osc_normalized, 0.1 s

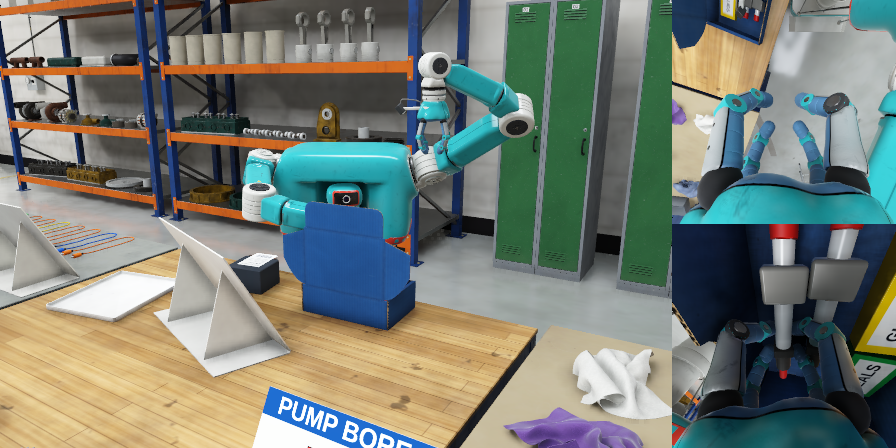R 364 92 823, -21 1 -98, 43 -90 -10, 27, tips 0 -19 122, 18 0 123, 0 21 122, -23 0 122. L 301 288 1225, -1 0 -100, -70 -71 0, 36, tips 0 25 123, 25 0 123, 0 -24 123, -24 0 123. Base. Camera 1894 339 1454, -95 -19 -26, -19 98 -2

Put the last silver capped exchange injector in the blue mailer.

[0.000, 0.000, 0.000, 0.000, 0.000, 0.000, 0.51, 0.000, 0.000, 0.000, 0.000, 0.000, 0.000, 0.000, 0.013, -0.001, -0.011, 0.000, 0.001, 0.000, 0.000, 0.000, 0.000, 0.000, 0.000, 0.43, 0.000, 0.000, 0.000, 0.000, 0.000, 0.000, 0.000, 0.000, 0.000, 0.000, 0.000, 0.000, 0.000, 0.000, 0.000]
